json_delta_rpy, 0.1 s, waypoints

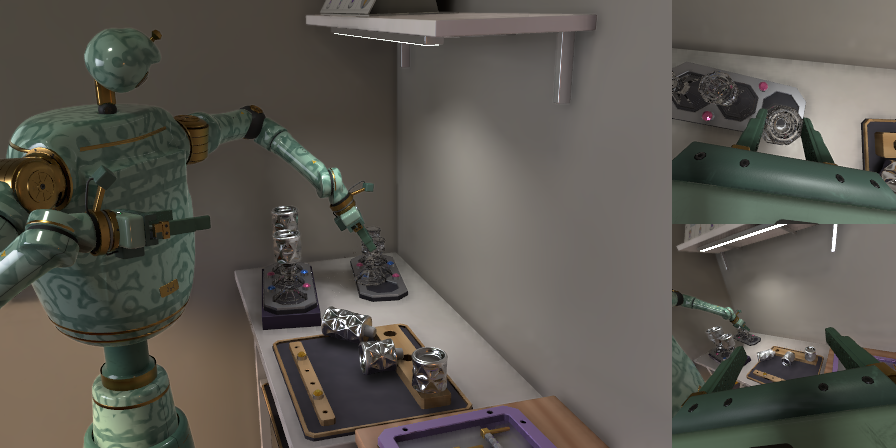R 393 -239 459, 39 92 -9, 92 -38 12, 110. L 361 593 148, 46 26 -85, 50 -86 0, 47. Base. Camera 1095 -1107 784, -42 86 -30, 90 43 -3

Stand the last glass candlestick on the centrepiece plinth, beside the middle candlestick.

{"right": {"position": {"x": -0.2, "y": -0.5, "z": 0.4}, "rotation": {"roll": -0.1, "pitch": -0.2, "yaw": -0.1}}, "left": {"position": {"x": 13.6, "y": 6.5, "z": -0.1}, "rotation": {"roll": 0.2, "pitch": 0.0, "yaw": -0.4}, "grip": 0.33}, "base": {"forward": -0.1, "left": 0.0, "turn_left": 0.0}}
